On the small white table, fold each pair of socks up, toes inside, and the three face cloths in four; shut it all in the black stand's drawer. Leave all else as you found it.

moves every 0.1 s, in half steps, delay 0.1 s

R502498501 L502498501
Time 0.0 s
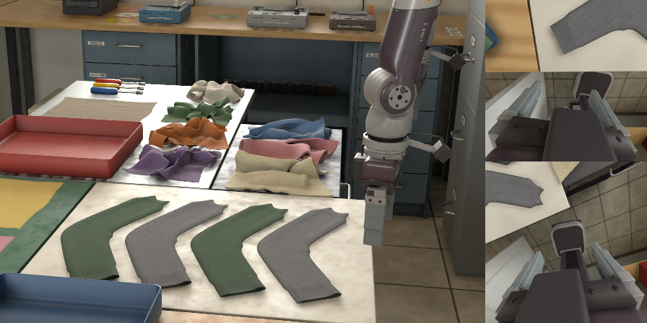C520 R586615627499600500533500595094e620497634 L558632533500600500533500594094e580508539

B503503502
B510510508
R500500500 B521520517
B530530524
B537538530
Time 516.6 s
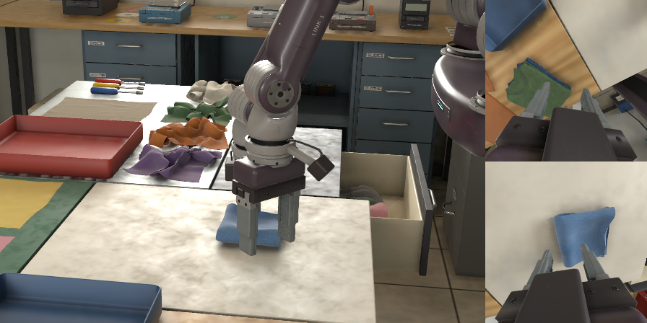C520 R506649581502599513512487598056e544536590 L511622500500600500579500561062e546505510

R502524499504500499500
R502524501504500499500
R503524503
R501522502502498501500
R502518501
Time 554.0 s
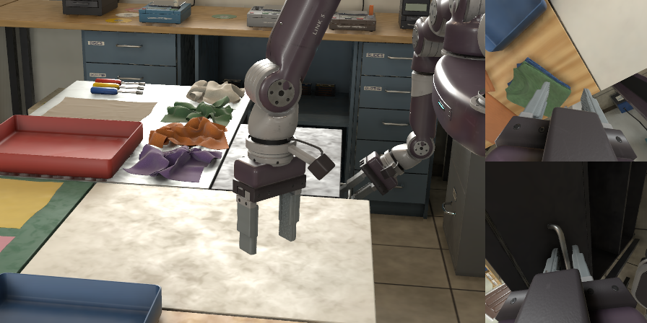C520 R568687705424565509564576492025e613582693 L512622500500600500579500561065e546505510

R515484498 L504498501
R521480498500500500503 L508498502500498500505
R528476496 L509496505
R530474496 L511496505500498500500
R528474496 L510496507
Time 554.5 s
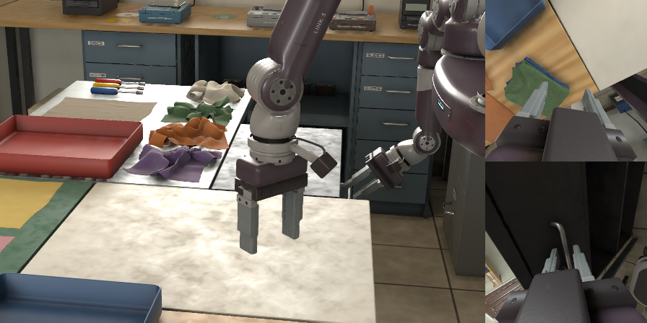C520 R573683705424565510564576492029e617578695 L513622501500600500578500562070e547504511

R526474495499500502507 L510494507499496502505
R524476495 L514494510
R524476497500498500507 L516494511500496500500
R522476496 L516494511501496498500
R522476496501498498507 L519494514501496498505
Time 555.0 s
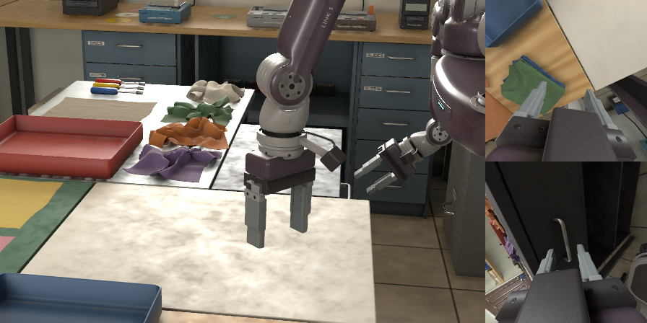C520 R580677704424564509564576492043e624571696 L515621504499600499576501565075e548502512

R521476494 L519492514502494501500
R521476494501498498508 L521492514502494501500
R522474496501498496500 L522492517500494500500
R523474494501498496507 L522490519500494500504
R521474494501498496500 L523490519500494500500
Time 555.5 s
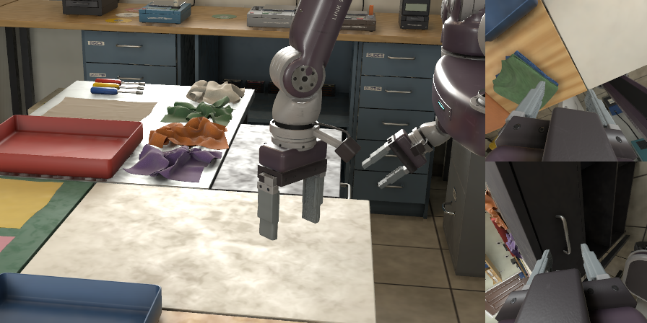C520 R585671703425566509566575493058e629564697 L520619508500600500573501568080e551499515

R521474494501498496507 L525490520500494500503
R521474494502498494500 L527490521501492498500
R521474492502498494508 L527490521502492499500
R519472493502498494500 L527490522502492501500
R519472493502496494507 L528490525500492500505
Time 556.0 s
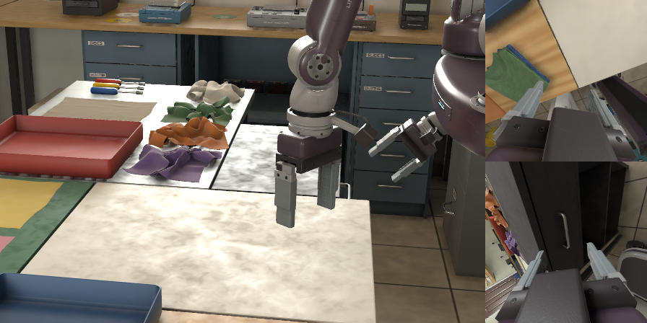C520 R591665701428569509569572495080e633556697 L527616514500600500568500573087e555495519

R521470494502496494500 L532488526501492498500
R521470494502496494507 L532488526501492498500
R521470492500496494500 L532488526500490500500
R517472491502498494500 L530488526502490501500
R510482495501498496500 L521492514
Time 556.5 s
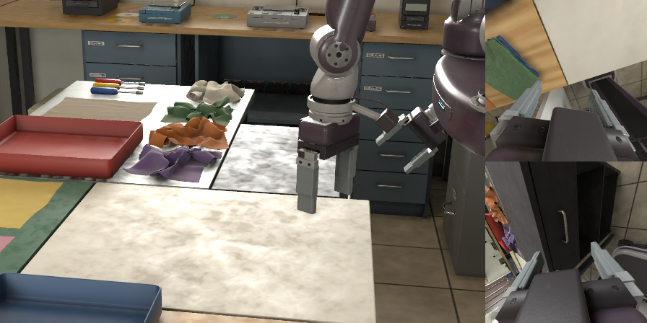C520 R596657700432573508573568499094e636546697 L535613521500600499562501578092e561491524

hold
R501498498 L501500498501500498500
hold
hold
hold
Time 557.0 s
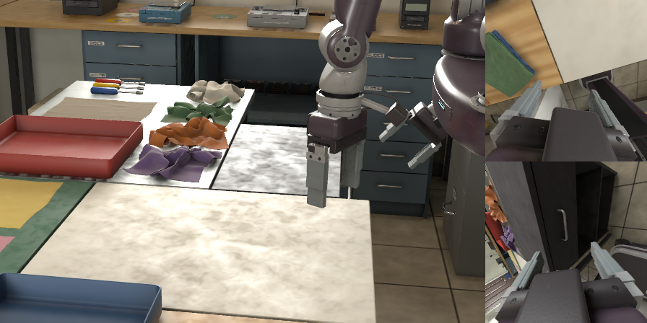C520 R598655699434574508574567499094e637544696 L537612523500600500560500580092e562490525

hold
hold
L499500496
hold
hold
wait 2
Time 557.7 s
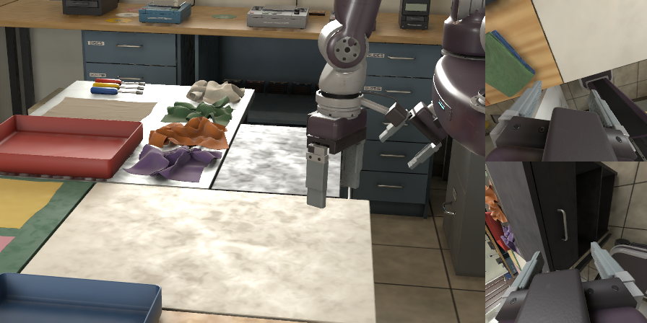C520 R598655699433574508574567499094e637544696 L537612523500600500560500580092e562490524

hold
hold
hold
hold
hold
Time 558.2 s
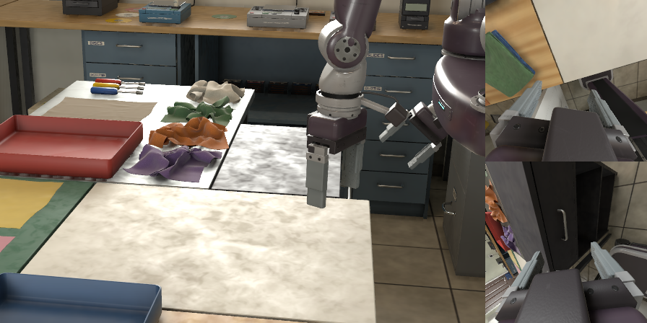C520 R598655699433574508574567499094e637544696 L537612523500600500560500580092e562490524

done
